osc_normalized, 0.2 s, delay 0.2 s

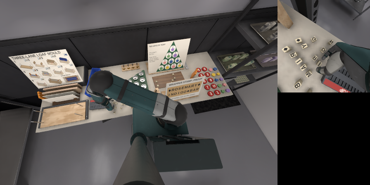R 245 407 23, 58 -10 -81, -81 1 -58, 19, tips 15 22 124, 16 68 124, 7 43 70. Base. Head -3 68. Camera -3 170 893, 37 -2 -93, -5 -100 0

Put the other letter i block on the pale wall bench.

[0.012, -0.032, 0.140, 0.011, -0.004, -0.041, 0.48, 0.000, 0.000, 0.000, 0.001, 0.009, 0.006, -0.003, 0.003, 0.012, 0.000, 0.000, 0.000, 0.000, 0.000]
